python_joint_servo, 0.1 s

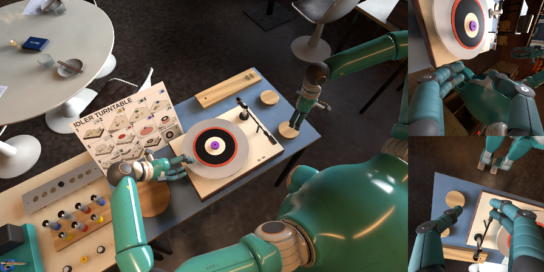R joints 140 66 -111 121 -53 71 137, 345 -141 256, -11 1 -99, -33 94 4, 49, tips 0 -33 146, 12 32 147, -12 33 146. L joints 50 104 -37 96 -26 82 -85, 388 337 291, -4 -77 -64, -2 -64 77, 44, tips 0 31 145, 12 -30 147, -12 -30 146. Torso joints 465. Base. Camera 62 413 1063, 45 -21 -87, -49 -87 -4
right.servo_j([2.440, 1.158, -1.942, 2.118, -0.924, 1.247, 2.396])
right.gripper.move(0.049)
right.move_thumb(0.000, -0.033, 0.146)
right.move_index(0.012, 0.032, 0.147)
right.move_middle(-0.012, 0.033, 0.146)
left.servo_j([0.877, 1.815, -0.639, 1.674, -0.451, 1.433, -1.486])
left.gripper.move(0.044)
left.move_thumb(0.000, 0.031, 0.145)
left.move_index(0.012, -0.030, 0.147)
left.move_middle(-0.012, -0.030, 0.146)
torso.move(0.465)
base.move(0.000, 0.000, 0.000)

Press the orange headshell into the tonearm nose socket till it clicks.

right.servo_j([2.451, 1.170, -1.937, 2.123, -0.923, 1.270, 2.375])
right.move_thumb(0.000, -0.034, 0.146)
right.move_index(0.012, 0.032, 0.146)
left.servo_j([0.879, 1.815, -0.639, 1.676, -0.454, 1.433, -1.483])
left.move_thumb(0.000, 0.031, 0.146)
left.move_index(0.012, -0.030, 0.146)
